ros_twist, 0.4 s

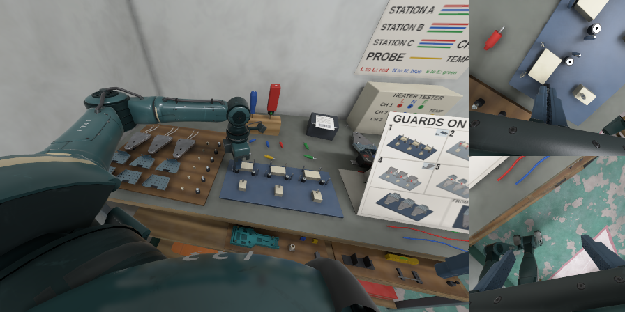R 346 -319 109, 0 0 -100, 0 -100 0, 110. L 447 221 48, 1 0 -100, -74 -67 -1, 4. Base. Head 29 43. Camera 102 41 454, 64 36 -68, 49 -87 0

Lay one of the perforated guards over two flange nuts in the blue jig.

right_twist: {linear: {x: 0.000, y: 0.000, z: 0.000}, angular: {x: 0.00, y: 0.00, z: 0.00}}
right_gripper: {position: 0.110}
left_twist: {linear: {x: -0.083, y: 0.095, z: 0.053}, angular: {x: 0.00, y: 0.00, z: -0.21}}
left_gripper: {position: 0.052}
cmd_vel: {linear: {x: 0.000, y: 0.000}, angular: {z: 0.000}}
head: {pan: 0.00, tilt: 0.00}
